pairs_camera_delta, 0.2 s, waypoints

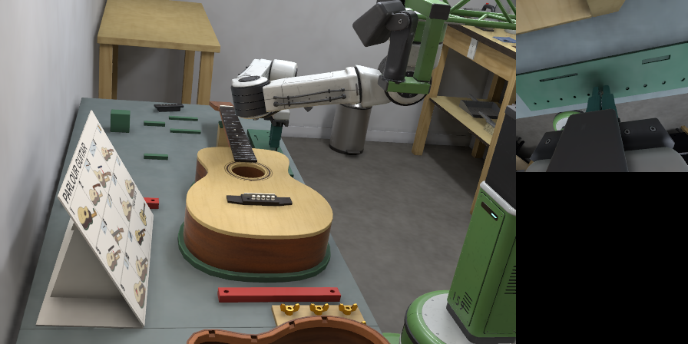R 51 -91 1965, -12 90 41, -16 -43 89, 7. Base. Camera 1624, 12 -90 -41

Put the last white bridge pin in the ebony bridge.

position x=+2 y=-17 z=-14 grip=-7 | base forward=+0 left=+0 turn_left=+0.0
